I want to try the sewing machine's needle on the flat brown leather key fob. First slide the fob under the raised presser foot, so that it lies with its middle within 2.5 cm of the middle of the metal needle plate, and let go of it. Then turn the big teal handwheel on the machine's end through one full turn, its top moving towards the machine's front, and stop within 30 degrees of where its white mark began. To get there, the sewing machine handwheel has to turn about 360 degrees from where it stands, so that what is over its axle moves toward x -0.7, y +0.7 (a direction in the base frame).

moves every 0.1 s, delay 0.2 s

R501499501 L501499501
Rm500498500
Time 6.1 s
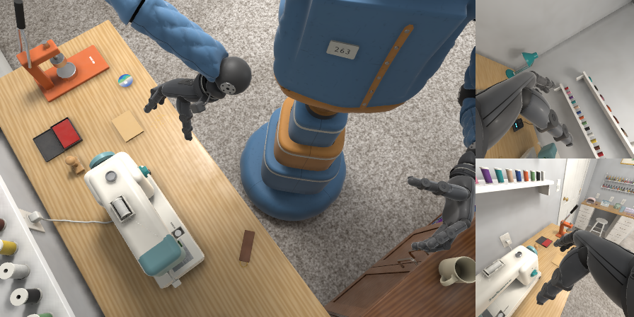C571 R459688336469587463423500564096t517487622i529606624m506607625r482607621e442608372 L585665277402483490491493599096t517513622i529394624m506393625r482393621e662711366

Rm500481499r501490501
Rm500456486r504458495
Ri500499500m500445464r505437468
Rm500460458r503450449
Rm500483470r501478455
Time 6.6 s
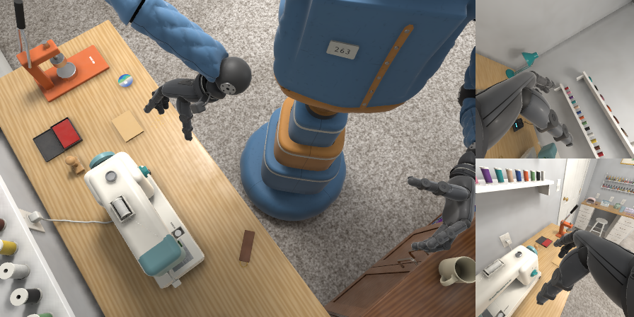C571 R459688336469587463423500564079t517487622i529605624m506561609r486562613e442608372 L585665277402483490491493599096t517513622i529394624m506393625r482393621e662711366

hold
Rm500498494r500500492
Ri500497501m500499495
R501500497498504496500t500501501i499496502e501496501
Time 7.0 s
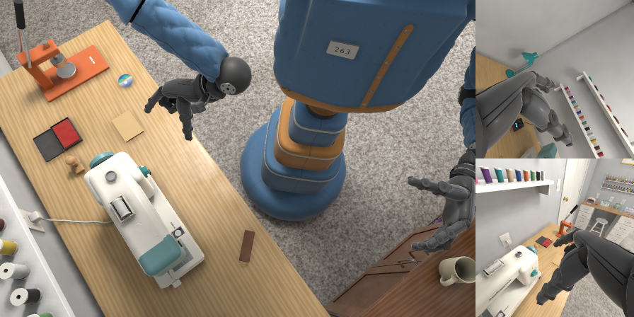C571 R459688336469587463423500564071t517487622i529605624m506544578r487540568e442608372 L585665277402483490491493599096t517513622i529394624m506393625r482393621e662711366

R501503490495511489500t500505502i499492503r500500499e501494505
R502505482491518481500t500502501i500499501
R504507476488523474500t500502501i500498501
R504506473484525470500i500502499
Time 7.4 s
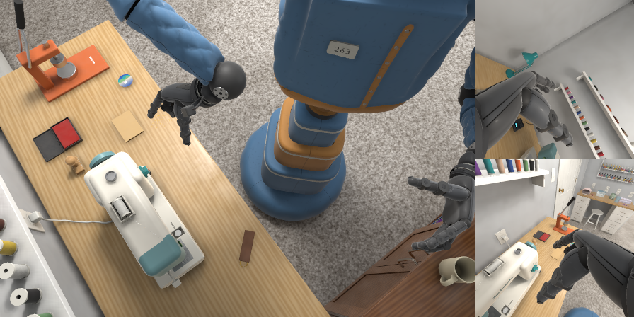C571 R459690331477589460435516574065t517490623i528599626m506543575r487540566e441607375 L585665277402483490491493599096t517513622i529394624m506393625r482393621e662711366

R504506474482524469500r500500501
R505506476480522469500
R506506477479521469500
R507506478477521470500
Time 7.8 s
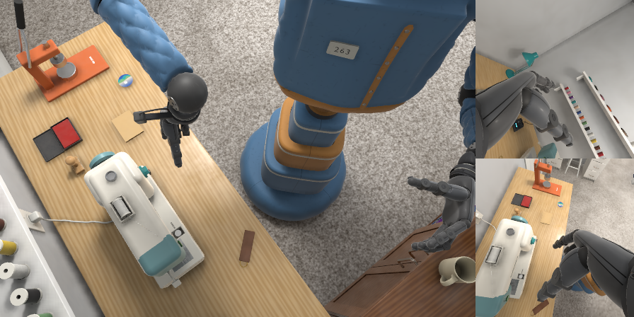C571 R462693319500582442482557580065t517491623i529601625m506543575r487540567e434618388 L585665277402483490491493599096t517513622i529394624m506393625r482393621e662711366

R508508480476520470500
R509509482475519470500
R510509483475518470500
R511509484475517471500
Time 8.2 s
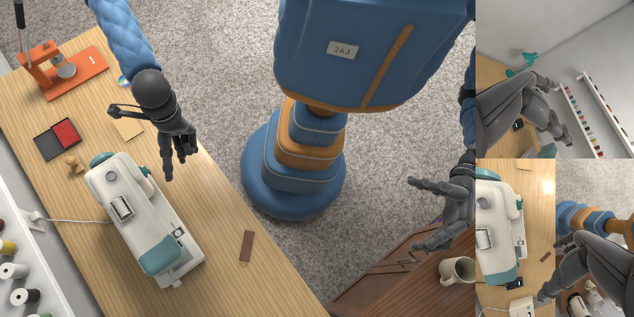C571 R465696308509554416535577553065t517491623i529601625m506543575r487540567e431634404 L585665277402483490491493599096t517513622i529394624m506393625r482393621e662711366

R511508484476517473500e504522517
R512506486479515476500e502513507
R509504489484511482500e501508499
R506504493488509488500e503519501
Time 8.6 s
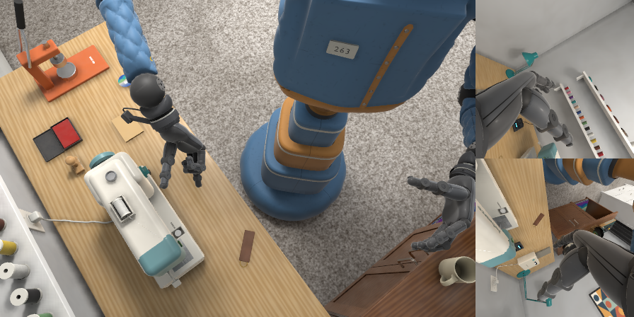C571 R469698300501519402574565513065t517491623i529601625m506543575r487540567e432644411 L585665277402483490491493599096t517513622i529394624m506393625r482393621e662711366

R506503494490509489500
R507503494490508489500
R507503491489509488500
R508504487488513485500
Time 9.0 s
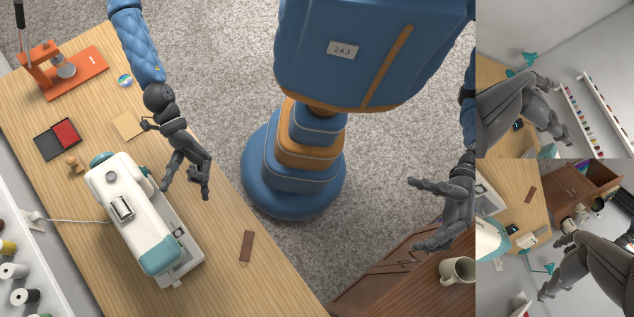C571 R470700296489504401586551492065t517491623i529601625m506543575r487540567e435657414 L584665277402483490491493599096t517513622i529394624m506393625r482393621e661711366

R510505483486515483500
R510505480485518481500
R511505475485523478500
R512503470487527474500
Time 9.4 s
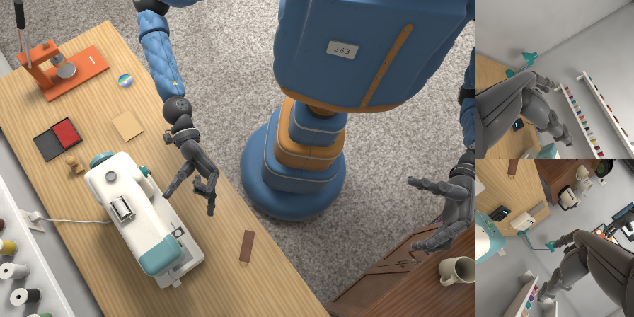C571 R472702288465490407590524464065t517491623i529601625m506543575r487540567e451686415 L585665277402483490491493599096t517513622i529394624m506393625r482393621e661711366

R512500465490530472500
R511496462495531471500
R512491461502531470500
R512487460508530470500e546508424
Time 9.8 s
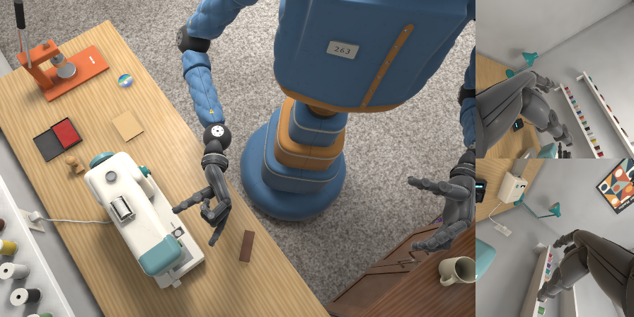C571 R475703274426500432567482427065t517491623i529601625m506543575r487540567e474707398 L585665277402483489491493599096t517513622i529394624m506393625r482393621e661711366

R510482457515528472500
R507479456520525475500
R502480461522519482500
R496482467521515487500e521454431
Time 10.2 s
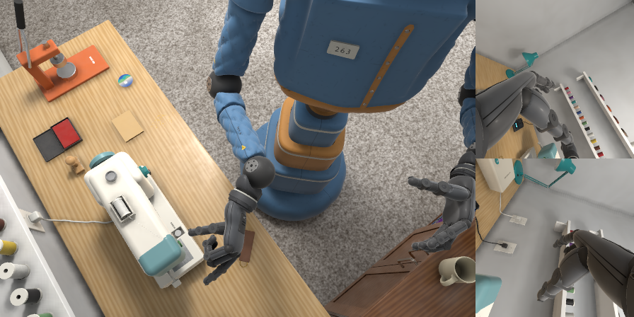C571 R479698256414543473521481404065t517491623i529601625m506543575r487540567e495705362 L585665277402483489490493599096t517513622i529394624m506393625r482393621e661711366

R492484471520513489500e507445439
R492484476519511490500e500440448
R492485481517509492500e502441458
R495490490510505495500
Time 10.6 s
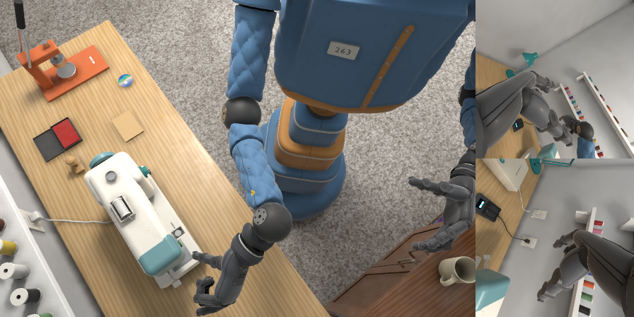C571 R477692243421560507500511401065t517491623i529601625m506543575r487540567e501682335 L585665277402483489490493599096t517513622i529394624m506393625r482393621e662711366

R498496498503502498500
R499499503
hold
hold
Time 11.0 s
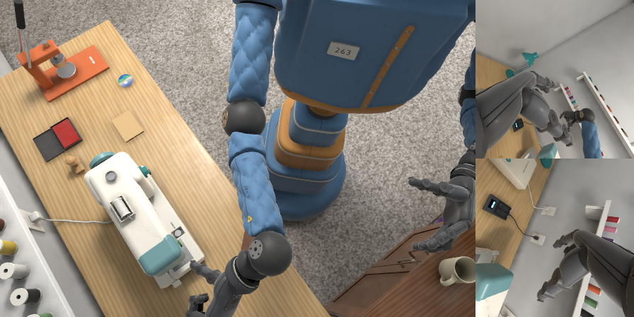C571 R476690241424563517495520402065t517491623i529601625m506543575r487540567e502673329 L585665277402483490491493599096t517513622i529394624m506393625r482393621e662711366

R499502501 L500501501
R500506501e501505499 L500505501e500506498
R500511501e501512498 L500511501e499513498
R500515501e501517498 L499515501e498519498
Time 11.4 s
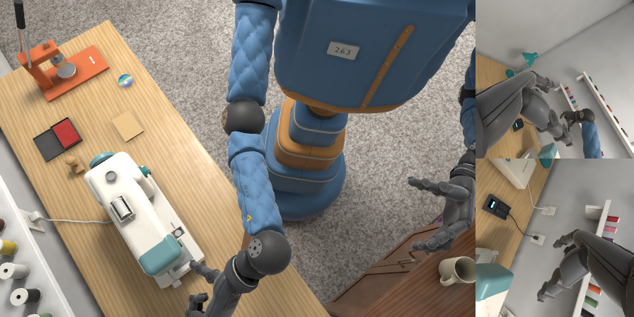C571 R476691241424563516495520402065t517491623i529601625m506543575r487540567e502674330 L585666277402483490491493599096t517513622i529394624m506393625r482393621e662712366

R500518501e501520498 L499518501e499520499
R500523502e501522499 L500523502e501520500
R500525502e501523499 L500524502e502520501
R499521502e500521499 L500521501e501520499
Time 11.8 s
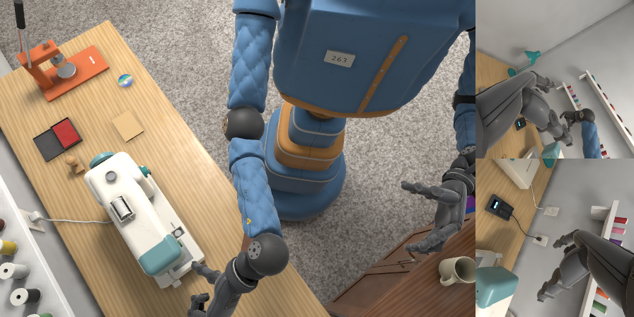C571 R476700241424563516496520402065t517491623i529601625m506543575r487540567e502683329 L585675277402483490491493599096t517513622i529394624m506393625r482393621e662720366

R500518501e500520498 L500519501e500520498
R499519501e500520498 L500519501e500520498
R500518501e500520498 L500519501e499520498
R500518502e500521498 L500519501e499520498
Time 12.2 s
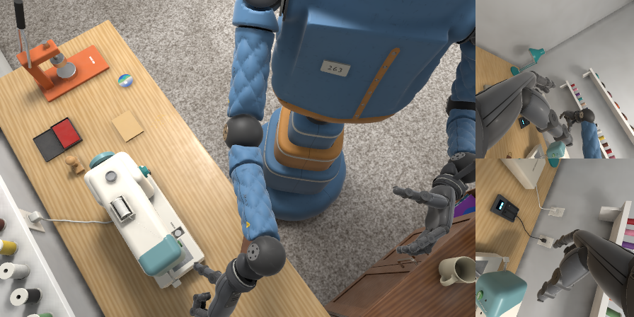C571 R476710241424563516496520402065t517491623i529601625m506543575r487540567e502693329 L585685277402483490491493599096t517513622i529394624m506393625r482393621e662729367

R500518502e500521498 L500518502e499521498
R499520502e500522498 L500519502e500521498
R500519501e500521497 L499519501e499521498
R500518501e500521497 L499517501e499521497
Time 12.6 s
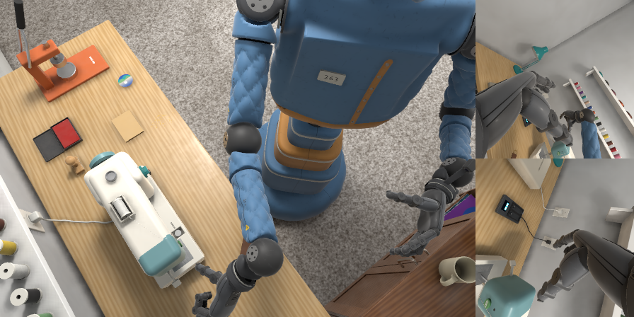C571 R476719241424563516496520402065t517491623i529601625m506543575r487540567e502703329 L585694277402483490491493599096t517513622i529394624m506393625r482393621e662738367

R500517501500500500500e500521497 L500518501e499521497
R500519501e500522497 L500520501e500521498
R500520501e500523497 L500520501e500521498
R499519502e500523497 L500519501e500521498
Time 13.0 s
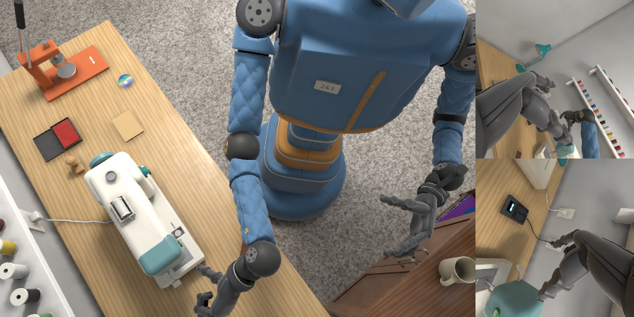C571 R476728240424563516496520402065t517491623i529601625m506543575r487540567e501714328 L585703277402483490491493599096t517513622i529394624m506393625r482393621e662747366

R500518502e500523497 L500518501e499521498
R500519501e500523497 L500518502e499521498
R500520501e500524497 L500520502e500521499
R500519502e500524497 L500520501e500521498
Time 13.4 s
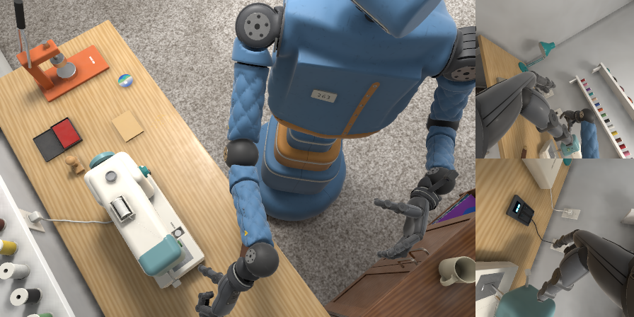C571 R476737241424563516496520402065t517491623i529601625m506543575r487540567e501725327 L585712277402483490491493599096t517513622i529394624m506393625r482393621e662757366

R500518502e500523497 L500518501e499521497
R500516502e500523496 L500516502e499521497
R500513501e500522495 L500512502e497522495
R500508501e500516496 L500508502e497517495
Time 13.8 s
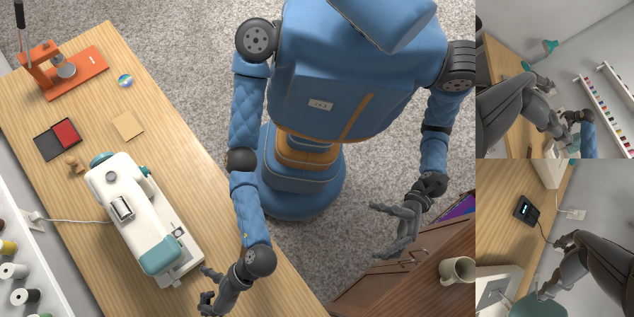C571 R476745241424563517496520402065t517491623i529601625m506543575r487540567e501736326 L585721277402483490491493599096t517513622i529394624m506393625r482393621e662766366

Re500507498
hold
hold
hold
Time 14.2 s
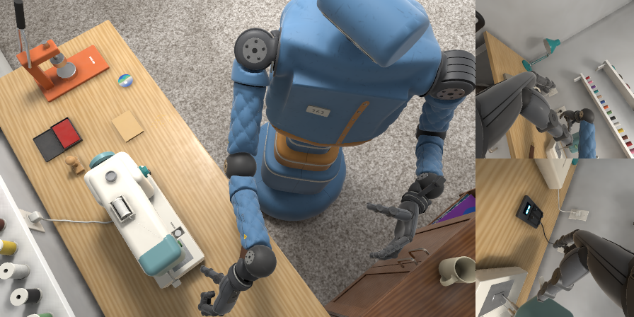C571 R476747241424563516496520402065t517491623i529601625m506543575r487540567e501740325 L585722277402483490491493599096t517513622i529394624m506393625r482393621e661771365

hold
R499501501500499500500
R496510499501497504500e491501503
R491522496501496509500e486504506
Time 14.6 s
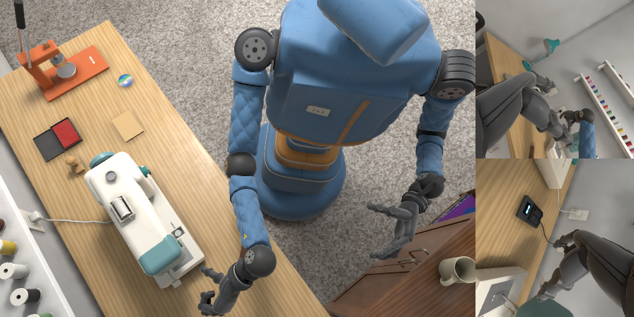C571 R476748241424563516496520402065t517491623i529601625m506543575r487540567e501740326 L585723277402483490491493599096t517513622i529394624m506393625r482393621e661770365

R485536493502494514500 L499500501
R482542491502492517500
R477535490502492514500
R473523490501494510500
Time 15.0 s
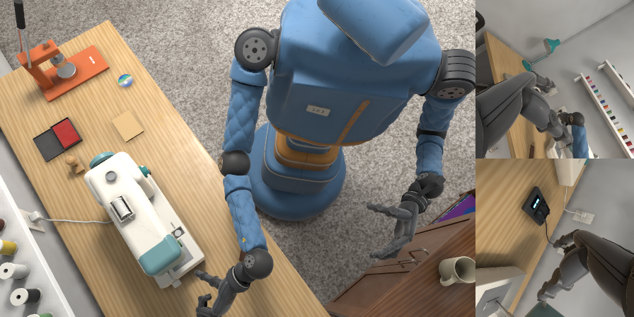C571 R470761237412546511500523403065t517491623i529601625m506543575r487540567e496744329 L585723277402483490491493599096t517513622i529394624m506393625r482393621e661770365

R473506491500497505500
R479493493
R488483496
R497479500
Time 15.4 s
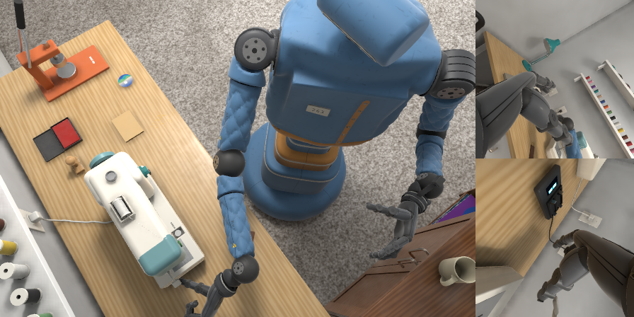C571 R459766233408538506503524403065t517491623i529601625m506543575r487540567e492742329 L585723277402483490491493599096t517513622i529394624m506393625r482393621e661770365

R500477501
R499478502t494497499
R499487503t494496498
hold
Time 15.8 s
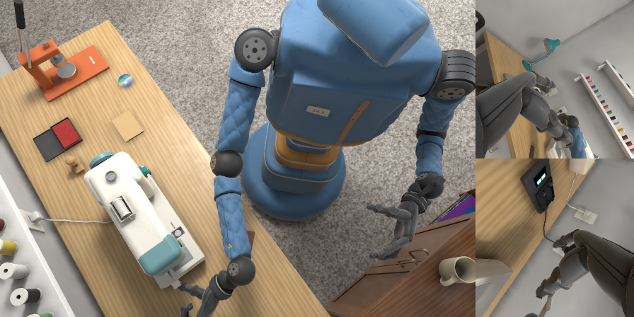C571 R459758232408538506503523403062t519494624i529601625m506543575r487540567e491740328 L585723277402483490491493599096t517513622i529394624m506393625r482393621e661770365

R500499501t498498499
Rt500498500
R503499501t501505501i500496500
R514502503t501512501i499491500
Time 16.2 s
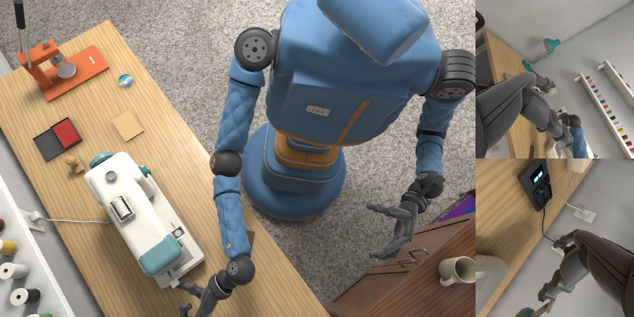C571 R458757232408538506503524403065t516490623i529601625m506543575r487540567e491740328 L585723277402483490491493599096t517513622i529394624m506393625r482393621e661770365

R527506506500499500500t501514497i499487497
R540511510500495499500t501511493i499488492
R546515515500489496500t500511487i499487486
R545518522500482491500t500511491i499492494e488526527
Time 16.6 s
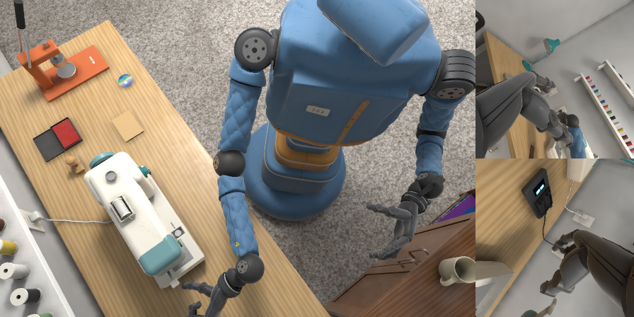C571 R469760234408539503507524403042t517506621i527586621m506543575r487540567e494744330 L585723277402483490491493599096t517513622i529394624m506393625r482393621e661770365

R541519527500476488500t500511498i499491499m500500498r500500498e475526535
R537520534500471485500t500501496i500499496m500501500r500500499e470527545
R535518542500467482500t500501500i500499499
R531515549500466480500t500495498i501505498m500500501r500500501
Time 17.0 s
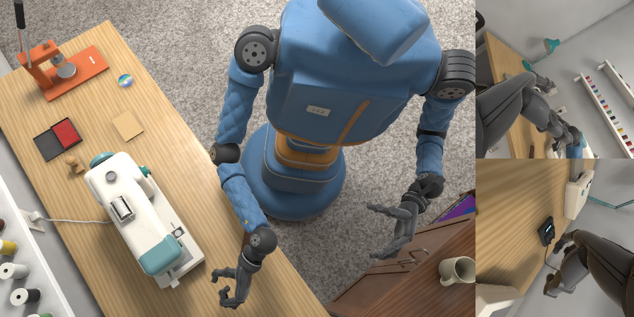C571 R488769244420553473543520412025t517517612i526575614m506544574r487540566e486756345 L585723277402483490491493599096t517513622i529394624m506393625r482393621e661770365

R526515555500467481500t500499500i500501500
R522513558501470482500t501508498i500491496m500500498r500500498
R519510559503473482500t500500497i500500497m500500501r500501500
R516506553504478485500t500502499i500499499m500499500
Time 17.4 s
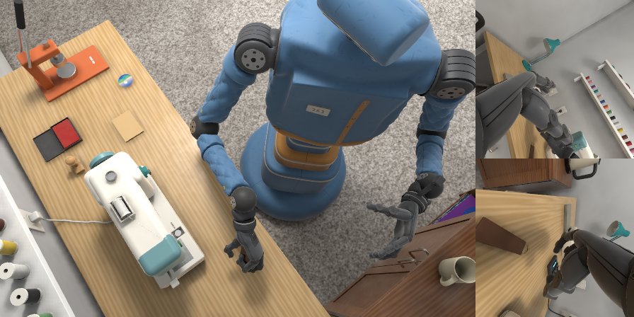C571 R502777266459571443582502443027t517516611i527575611m506544574r487540566e467759371 L585723277402483490491493599096t517513622i529394624m506393625r482393621e661770365

R512503542504484489500t499497498i500504499m500500501r500500501
R509501527503490493500t500498499
R504500512502495496500
Ri500501500
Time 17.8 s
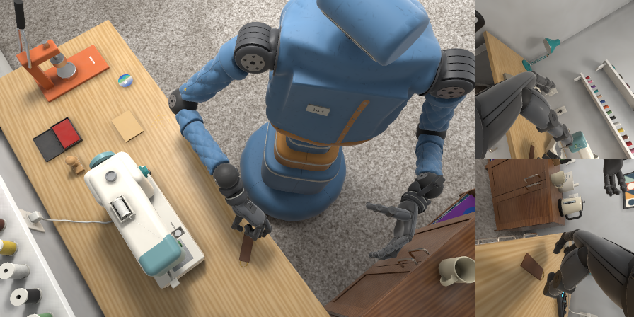C571 R509779284486578439593489465027t517516608i527576609m506544575r487540566e454751385 L585723277402483490491493599096t517513622i529394624m506393625r482393621e661770365

R499499500500500500500
hold
hold
hold
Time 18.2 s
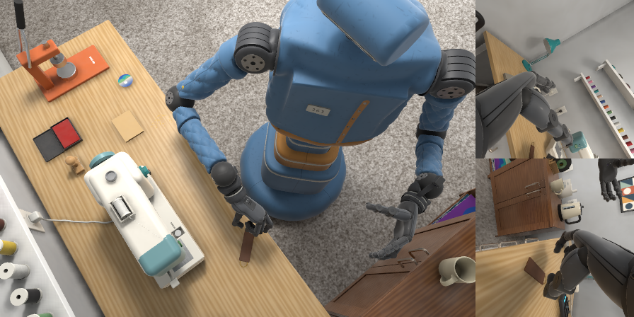C571 R509779285488579440594489466028t517515608i527577609m506544575r487540566e453751385 L585723277402483490491493599096t517513622i529394624m506393625r482393621e661770365

hold
R501498501
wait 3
R500505498
R499512494
R498518491
R498522490
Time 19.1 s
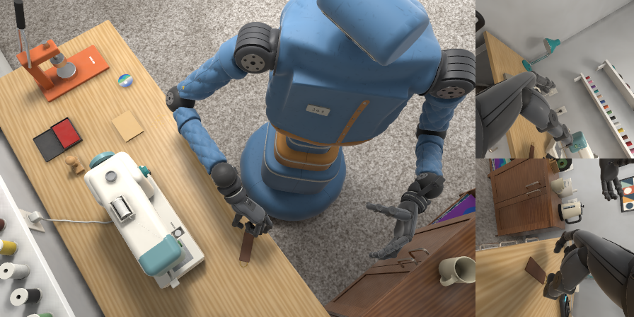C571 R509782283488579440593489466028t517515608i527577609m506544575r487540566e454751384 L585723277402483490491493599096t517513622i529394624m506393625r482393621e661770365

R499522492
R500519494
R500515497
R500511499
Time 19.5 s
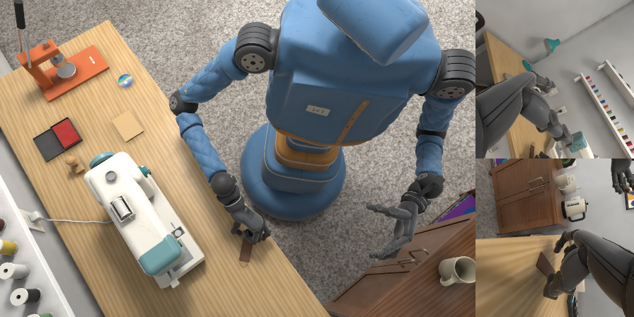C571 R508792279488579440593489466028t517515608i527577609m506544575r487540566e457753382 L585723277402483490491493599096t517513622i529394624m506393625r482393621e661770365

R500506501
R500501501
hold
hold
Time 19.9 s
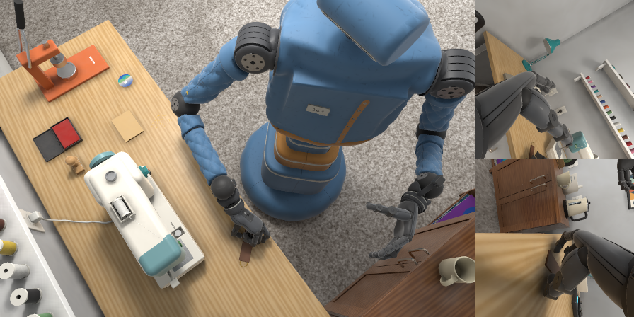C571 R508795279488579440594489466028t517516608i527577609m506544575r487540566e457754382 L585723277402483490491493599096t517513622i529394624m506393625r482393621e661770365

Rt501505500i500495500
hold
Ri500495500
Rt500503500i499495500
Ri500495500
Rt500502500i500495500
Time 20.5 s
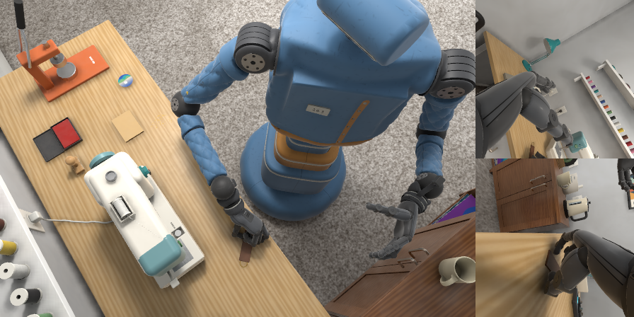C571 R508795279488579440594489466021t517520607i526572609m506544575r487540566e457754382 L585723277402483490491493599096t517513622i529394624m506393625r482393621e661770365

Rt500503500i499495500
Rt500503500
Rt500501500i500500501
R500500501i500498499m500500499
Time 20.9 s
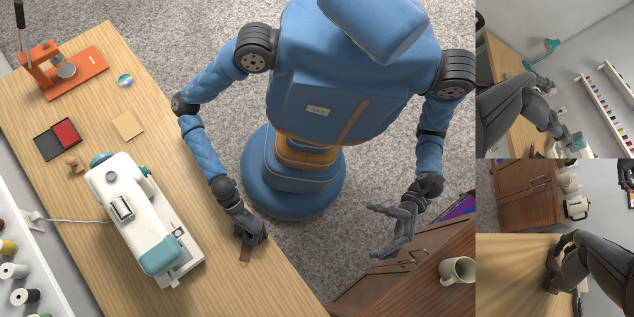C571 R508795279488579440593488466016t517523608i526567609m506544575r487540566e457754382 L585723277402483490491493599096t517513622i529394624m506393625r482393621e661770365

Rt501503498i500496498m500500497r500500497
Rt501505498i500494498
R499494501m500500497r500500497
R498484502500502500500m500500497r500500497
R491474503500508500500t501503499i500495498m500500497r500500497e502502508
R480469507500517500500t500501499i500496498m500500497r500500497e507508517
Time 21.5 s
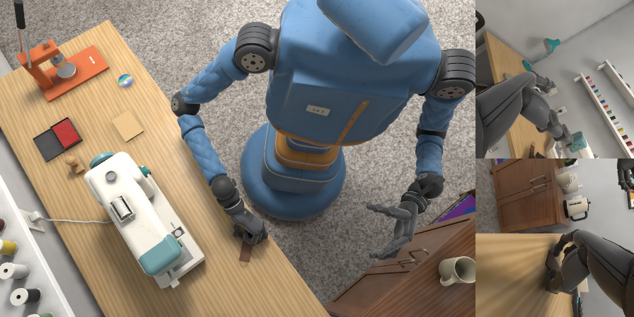C571 R507793279488579440593489466015t517524608i526567609m506544571r487540563e457754383 L585723277402483490491493599096t517513622i529394624m506393625r482393621e661770365

R471468510500525500500t500500499i500497498m500500497
R466469510499529501500t500501499r500501499
R464473510499530501500i500496499r500501499
R463482510500531500500t500503499m500500498r500501499
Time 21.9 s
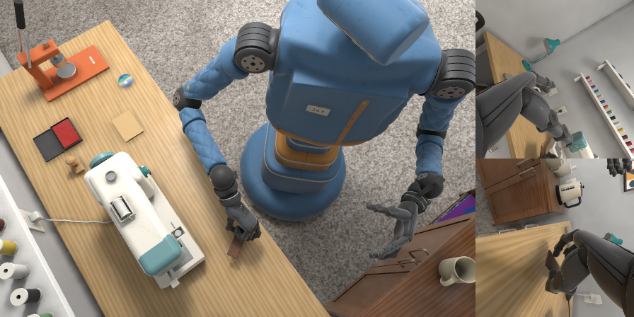C571 R497781282472579446580488441016t517523608i526567609m506544567r487540560e461758390 L585723277402483490491493599096t517513622i529394624m506393625r482393621e661770365

R467492507500526500500i499495499m500501498r500501498
R474502501500517501500t501504499i500495498m500501498
R483505497500509501500t501504498i500494497r500501498
R492503498t501502499i500496498m500500499
